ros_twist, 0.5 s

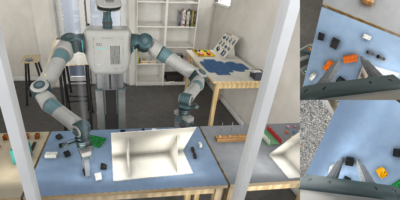R 700 -136 18, 0 0 -100, -95 -32 0, 52. L 507 424 51, 0 0 -100, 90 44 0, 84. Base. Camera 1714 17 934, -88 15 -45, 15 99 3

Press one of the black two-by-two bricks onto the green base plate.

right_twist: {linear: {x: 0.000, y: 0.001, z: 0.024}, angular: {x: 0.00, y: 0.00, z: -0.02}}
right_gripper: {position: 0.021}
left_twist: {linear: {x: 0.000, y: 0.000, z: 0.000}, angular: {x: 0.00, y: 0.00, z: 0.00}}
left_gripper: {position: 0.084}
cmd_vel: {linear: {x: 0.000, y: 0.000}, angular: {z: 0.000}}
